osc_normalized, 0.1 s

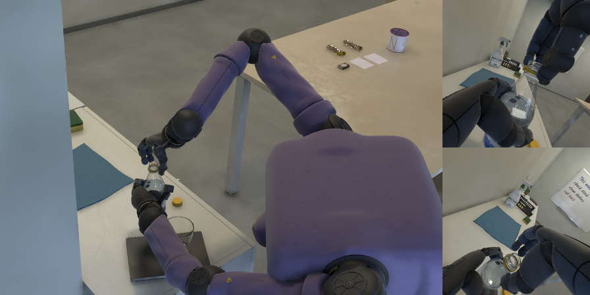R 517 -292 213, 1 -1 -100, 70 -71 2, 44, tips 17 10 105, 26 70 106, 7 70 106. L 513 -301 118, -37 -83 -43, -91 41 -2, 48, tips 17 -7 105, 26 -71 107, 7 -71 107. Camera 350 945 1144, 0 -82 -57, -100 -5 8

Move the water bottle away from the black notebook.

[0.000, 0.000, 0.000, 0.000, 0.000, 0.000, 0.13, 0.000, 0.007, 0.000, 0.000, -0.007, 0.000, 0.000, -0.007, 0.000, 0.000, 0.000, 0.000, 0.000, 0.000, 0.000, 0.20, 0.000, 0.000, 0.000, 0.000, 0.000, 0.000, 0.000, 0.000, 0.000]
